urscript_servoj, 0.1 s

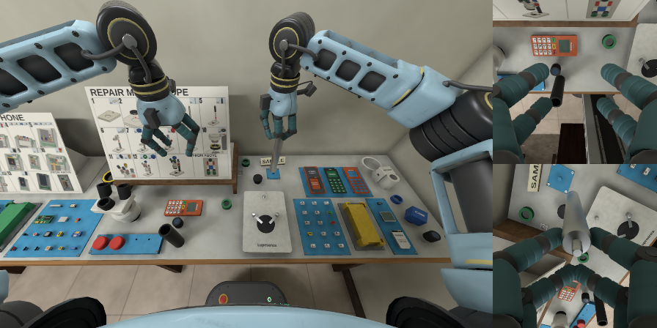R joints 101 25 -82 85 -82 103 39, 495 -82 1066, 1 0 -100, -92 -39 -1, 17, tips 19 -15 129, 19 18 130, -19 4 125, -19 -5 125. L joints 114 48 -91 108 -69 100 -28, 423 168 1087, 0 0 -100, 0 -100 0, 45, tips 19 31 131, 19 -30 131, -19 -30 131, -19 30 131. Torso joints 673. Base. Head 0 50. Camera 132 0 1369, 64 0 -77, 0 -100 0
servoj([1.7564, 0.4437, -1.4263, 1.4887, -1.4288, 1.7970, 0.6729]) # right
rq_move(216) # right
set_thumb([0.019, -0.015, 0.129]) # right
set_index([0.019, 0.018, 0.130]) # right
set_middle([-0.019, 0.004, 0.125]) # right
set_ring([-0.019, -0.005, 0.125]) # right
servoj([1.9910, 0.8298, -1.5946, 1.8894, -1.2088, 1.7510, -0.4813]) # left
rq_move(153) # left
set_thumb([0.019, 0.031, 0.131]) # left
set_index([0.019, -0.030, 0.131]) # left
set_middle([-0.019, -0.030, 0.131]) # left
set_ring([-0.019, 0.030, 0.131]) # left
set_torso([0.673])
set_base([0.000, 0.000, 0.0000])
set_head([-0.0013, 0.8717])

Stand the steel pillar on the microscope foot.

servoj([1.7600, 0.4756, -1.4050, 1.6328, -1.3831, 1.8039, 0.4014]) # right
rq_move(249) # right
set_thumb([0.019, 0.020, 0.106]) # right
set_index([0.019, -0.032, 0.085]) # right
set_middle([-0.019, -0.031, 0.092]) # right
set_ring([-0.019, 0.031, 0.092]) # right
servoj([1.9914, 0.8301, -1.5945, 1.8903, -1.2092, 1.7510, -0.4809]) # left
set_index([0.019, -0.031, 0.131]) # left
set_middle([-0.019, -0.031, 0.131]) # left
set_ring([-0.019, 0.031, 0.131]) # left
set_base([0.000, 0.000, -0.0001])
set_head([-0.0033, 0.8710])
